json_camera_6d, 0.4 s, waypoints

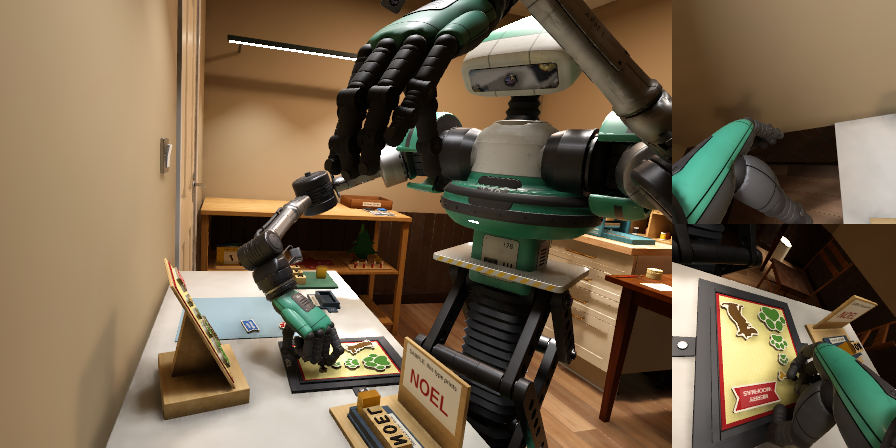R -48 251 723, -8 98 18, 92 14 -38, 21, tips 17 21 106, 17 71 106, 6 43 74, -10 40 66, -21 39 59. L 46 -50 329, -8 98 18, 71 -7 70, 96, tips 15 12 123, 21 -106 124, 4 -106 125, -13 -107 122, -28 -104 102. Base. Camera 382, 8 -98 -17
{"right": {"position": [-0.048, 0.251, 0.723], "rotation": [0.396, -0.132, 0.909, 0.915, 0.140, -0.378], "gripper": 0.021, "thumb": [0.017, 0.021, 0.106], "index": [0.017, 0.071, 0.106], "middle": [0.006, 0.043, 0.074], "ring": [-0.010, 0.040, 0.066], "little": [-0.021, 0.039, 0.059]}, "left": {"position": [0.046, -0.050, 0.329], "rotation": [-0.696, -0.185, 0.694, 0.713, -0.067, 0.698], "gripper": 0.096, "thumb": [0.015, 0.012, 0.123], "index": [0.021, -0.106, 0.124], "middle": [0.004, -0.106, 0.125], "ring": [-0.013, -0.107, 0.122], "little": [-0.028, -0.104, 0.102]}, "base": [0.000, 0.000, 0.000]}

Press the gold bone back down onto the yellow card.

{"right": {"position": [-0.048, 0.245, 0.723], "rotation": [0.397, -0.132, 0.908, 0.915, 0.142, -0.379], "gripper": 0.022, "thumb": [0.016, 0.022, 0.106], "index": [0.017, 0.073, 0.107], "middle": [0.006, 0.043, 0.074], "ring": [-0.010, 0.041, 0.067], "little": [-0.021, 0.038, 0.059]}, "left": {"position": [0.046, -0.050, 0.329], "rotation": [-0.696, -0.185, 0.694, 0.713, -0.067, 0.698], "gripper": 0.096, "thumb": [0.015, 0.012, 0.123], "index": [0.021, -0.106, 0.124], "middle": [0.004, -0.106, 0.125], "ring": [-0.013, -0.107, 0.122], "little": [-0.028, -0.104, 0.102]}, "base": [0.000, 0.000, 0.000]}
